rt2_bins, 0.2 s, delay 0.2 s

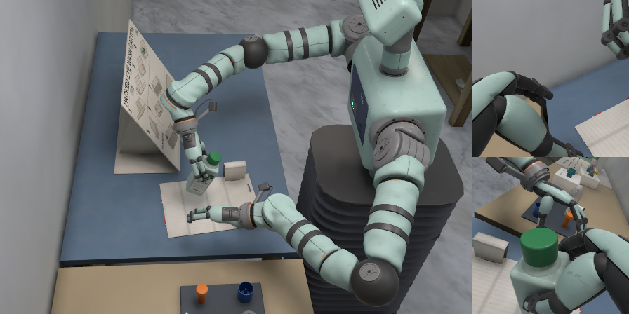R 498 101 138, -40 2 -92, 5 100 0, 44, tips 13 9 104, 18 65 105, 4 65 105. L 495 234 100, 43 -37 -82, -90 -20 -38, 72, tips 13 3 105, 18 -81 105, 3 -82 105. Base. Camera 516 1057 1147, -7 -70 -71, -100 3 7

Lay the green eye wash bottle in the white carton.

0 121 128 129 129 114 154 164 128 128 128 128 128 128 128 128 128 128 128 128 128 128 128 28 128 128 128 128 128 128 128 128 128 128 128 128
